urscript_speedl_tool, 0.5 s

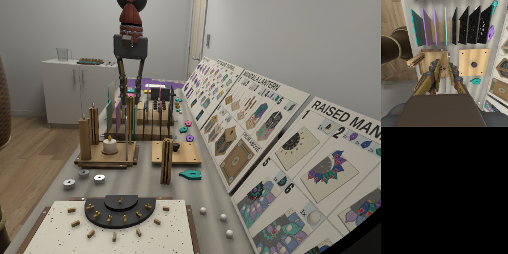R -167 188 738, 0 100 0, 99 0 14, 21. Base. Camera 359, 3 34 94, 100 -9 0

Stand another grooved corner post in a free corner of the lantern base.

speedl(in_tool([-0.001, -0.002, 0.069, 0.00, 0.00, 0.00]), a=5)
rq_move(235)
set_base([0.000, 0.000, 0.000])
